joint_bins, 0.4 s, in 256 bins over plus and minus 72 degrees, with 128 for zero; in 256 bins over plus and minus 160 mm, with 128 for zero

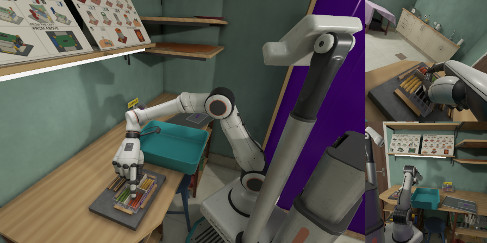R joints -35 27 90 13 104 -150, 369 419 27, -21 7 -97, -75 63 21, 0, tips 46 111 134, 42 156 172, 8 57 91, -14 54 83, -31 53 77. Torso joints 316. Base. Camera -177 585 652, 69 -52 -49, -58 -81 4

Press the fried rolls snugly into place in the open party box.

128 131 124 125 135 129 0 128 128 128 128 128 128 128 128 128 128 128 128 128 128 128 128 128 128 128
